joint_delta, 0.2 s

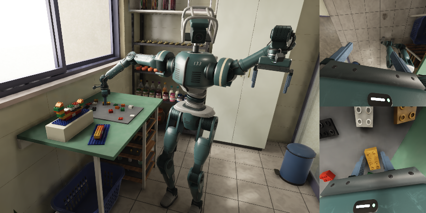R joints 80 100 -128 59 -60 52 -10, 141 -740 29, -1 0 -100, -67 -74 1, 44. L joints 10 128 -1 94 128 -97 2, 332 479 451, 0 0 -100, 0 -100 0, 110. Torso joints 464. Base. Camera 1275 559 679, -78 -51 -37, -56 83 4

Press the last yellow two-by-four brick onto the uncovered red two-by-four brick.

R500500499500501499500477
